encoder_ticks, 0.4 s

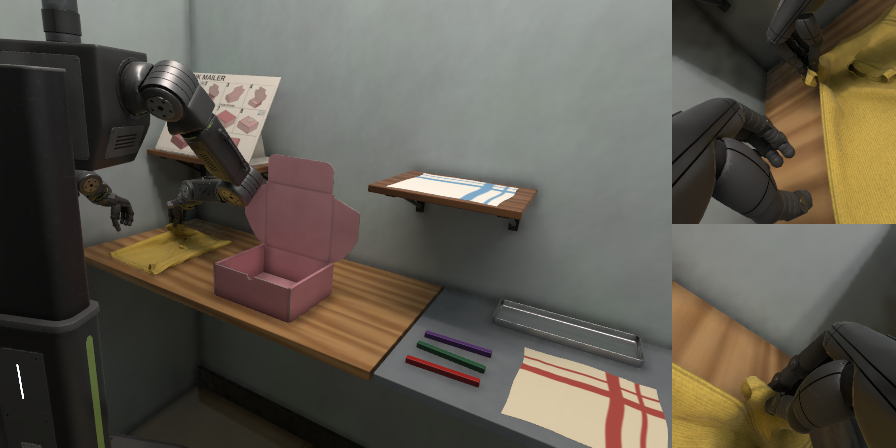R joints 39 20 -70 78 42 -28 2, 526 40 65, 16 20 -97, 59 77 25, 0, tips 13 33 104, 19 42 106, 3 40 105, -10 38 102, -23 40 92. L joints -17 19 -24 126 -9 -63 27, 379 128 94, 12 -1 -99, -99 11 -12, 30, tips 13 -18 104, 18 -61 105, 3 -61 105, -11 -61 102, -23 -62 92. Torso joints 849. Base. Camera -793 -672 528, 95 11 -29, 14 -99 7
2492,2279,1257,2934,2531,1731,2069,0,13,33,104,19,42,106,3,40,105,-10,38,102,-23,40,92,1858,2260,1776,3485,1941,1330,2357,30,13,-18,104,18,-61,105,3,-61,105,-11,-61,102,-23,-62,92,849,0,0,2048

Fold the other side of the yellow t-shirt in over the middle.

2421,2324,1321,3019,2415,1710,2157,0,20,73,77,14,16,91,5,28,98,-10,38,102,-23,41,92,1858,2259,1776,3484,1938,1331,2357,30,13,-18,104,18,-61,105,3,-61,105,-11,-61,102,-23,-62,92,849,0,0,2048
